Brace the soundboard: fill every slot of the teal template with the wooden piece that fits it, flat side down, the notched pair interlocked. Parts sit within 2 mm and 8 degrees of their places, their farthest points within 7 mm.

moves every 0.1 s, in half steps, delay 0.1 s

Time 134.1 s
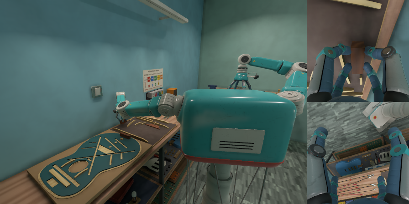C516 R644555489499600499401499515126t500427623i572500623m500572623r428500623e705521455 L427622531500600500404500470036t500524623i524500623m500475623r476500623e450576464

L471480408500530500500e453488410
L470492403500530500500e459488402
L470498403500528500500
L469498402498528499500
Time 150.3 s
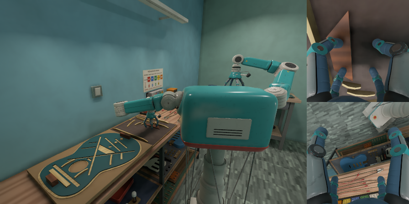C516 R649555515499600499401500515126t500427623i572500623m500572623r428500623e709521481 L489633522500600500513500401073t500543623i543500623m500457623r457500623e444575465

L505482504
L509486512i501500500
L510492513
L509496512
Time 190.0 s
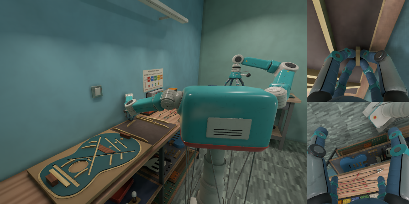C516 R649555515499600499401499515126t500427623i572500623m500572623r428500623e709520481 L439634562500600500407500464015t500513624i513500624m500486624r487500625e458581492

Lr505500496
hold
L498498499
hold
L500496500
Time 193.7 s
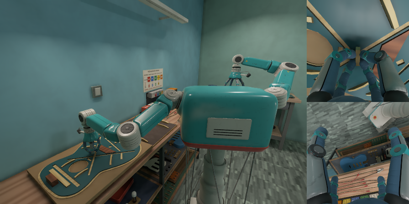C516 R649555515499600499401500515126t500427623i572500623m500572623r428500623e709521481 L407624422500600501467499594013t500513623i513500623m500486623r487500623e469579386

L490500460500522500500
L496500482500512500500
hold
L500498497
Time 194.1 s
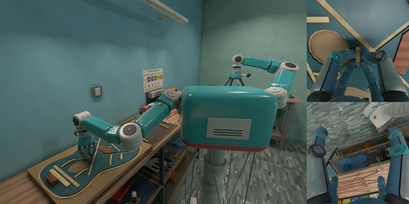C516 R649555515499600499401500515126t500427623i572500623m500572623r428500623e709521481 L405624414500600501480499598013t500513623i513500623m500486623r487500623e471579384

hold
hold
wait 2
L499498502500502500500
L500498503
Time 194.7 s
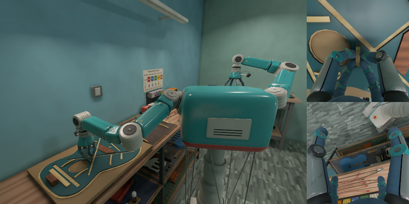C516 R649555515499600499401500515126t500427623i572500623m500572623r428500623e709521481 L405625414499600501480499598013t500513623i513500623m500486623r487500623e471579384

hold
hold
hold
L499504502493496490500
L497510500486496482500
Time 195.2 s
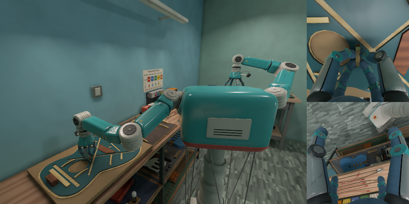C516 R649555515499600499401500515126t500427623i572500623m500572623r428500623e709521481 L405624414499600501481499598013t500513623i513500623m500486623r487500623e471579384

L498510503488498486500
L500508500495498494500
L501506498
L500504500
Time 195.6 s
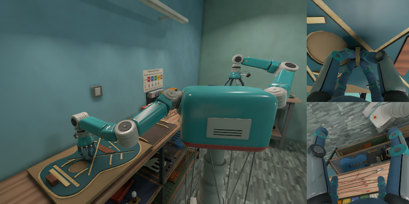C516 R649555515499600499401500515126t500427623i572500623m500572623r428500623e709521481 L405627415509599493479508597013t500513623i513500623m500486623r487500623e466577388

L499502502
hold
L498498499500500503500
L497498500504500505500
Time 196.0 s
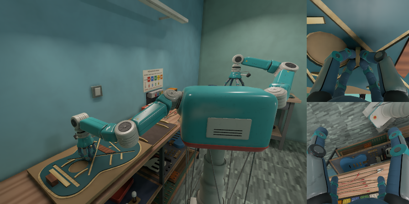C516 R649555515499600499401500515126t500427623i572500623m500572623r428500623e709521481 L405628415509599494479508597013t500513623i513500623m500486623r487500623e466578388

L500498500507500510500
L504500498510500513500
L504500498509500512500
L502500497504500508500
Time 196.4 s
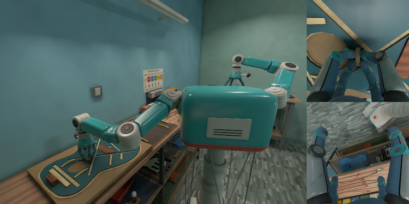C516 R649555515499600499401500515126t500427623i572500623m500572623r428500623e709521481 L405628415502600498478502598013t500513623i513500623m500486623r487500623e470579386

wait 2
L500498500
hold
Li497500499r503500499
Lt500499500i499500500m500501500r501500500
Lt500501500i501500500m500499500r499500500
Lt500502500i502500500m500498500r498500500
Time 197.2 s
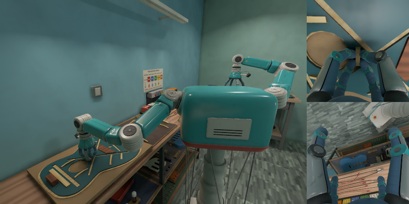C516 R649555515499600499401500515126t500427623i572500623m500572623r428500623e709521481 L405628414499600500478500598014t500513624i513500624m500486623r487500624e472580384

Lt500504500i503500500m500496500r497500500
Lt500505500i505500500m500495500r495500500
Lt500505500i506500500m500494500r494500500
Li504500500m500497500
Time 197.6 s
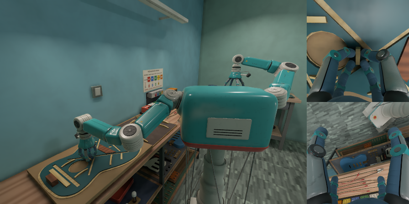C516 R649555515499600499401500515126t500427623i572500623m500572623r428500623e709521481 L405628414499600500478500598022t500518624i517500624m500482623r483500624e472580384

hold
hold
hold
L500494500
L500490500
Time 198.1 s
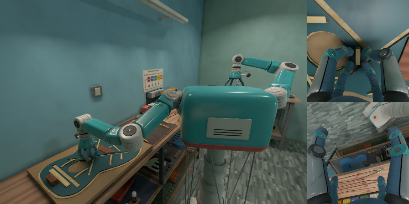C516 R649555515499600499401500515126t500427623i572500623m500572623r428500623e709521481 L405628414499600500478500598027t500520624i520500624m500480623r480500624e472580384

L500488500
L500486500
L500488500
hold
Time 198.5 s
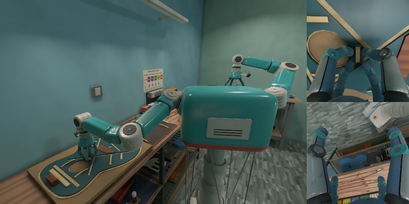C516 R649555515499600499401500515126t500427623i572500623m500572623r428500623e709521481 L405626414499600500478500598027t500520624i520500624m500480623r480500624e471579384

L501496498
hold
hold
L500498500
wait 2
L502492504
L506484512
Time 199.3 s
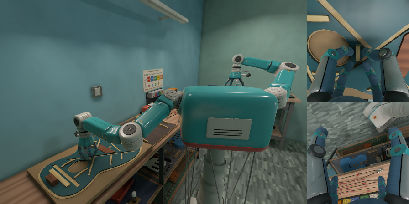C516 R649555515499600499401500515126t500427623i572500623m500572623r428500623e709521481 L405625414499600500478500598027t500520624i520500624m500480623r480500624e471579384

L518474529500502500500e502504501
L531470548
L542480567500502500500
L552490581
